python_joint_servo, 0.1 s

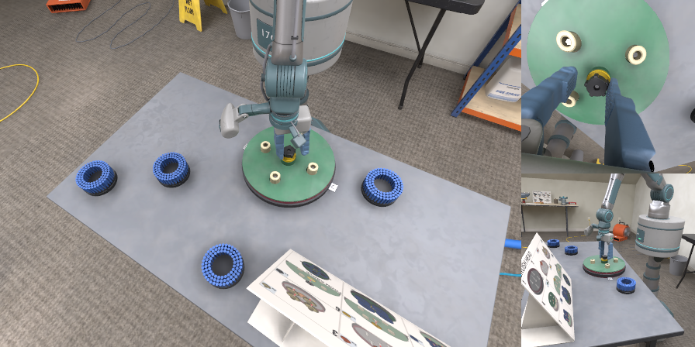R joints -26 53 107 -1 19 167, 493 228 81, 1 0 -100, 65 -76 1, 49. Torso joints 292. Base. Camera 871 437 694, -41 -31 -86, -54 84 -5
arm.servo_j([-0.461, 0.925, 1.874, -0.017, 0.334, 2.916])
arm.gripper.move(0.049)
torso.move(0.292)
base.move(0.000, 0.000, 0.000)

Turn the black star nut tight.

arm.servo_j([-0.461, 0.928, 1.868, -0.017, 0.338, 2.856])
